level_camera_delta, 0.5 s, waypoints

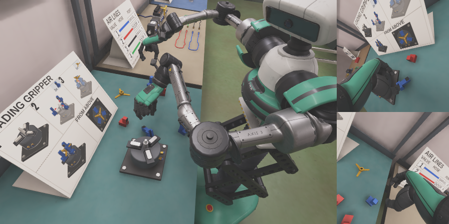R -49 483 855, -1 100 0, -95 -1 32, 41, tips 15 19 124, 24 75 125, 6 75 125, -10 40 66, -21 39 60. L -33 536 517, 11 98 -15, 86 -2 51, 20, tips 15 -22 124, 16 -71 125, 6 -43 74, -10 -40 66, -21 -39 59. Base. Camera 634, 7 70 71, 99 -10 0

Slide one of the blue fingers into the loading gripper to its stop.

R500500500500500500501t500500500m500499500r500500500l500500500 L503524504443485462501t500500500i500499500m500500500r500500500l500500500
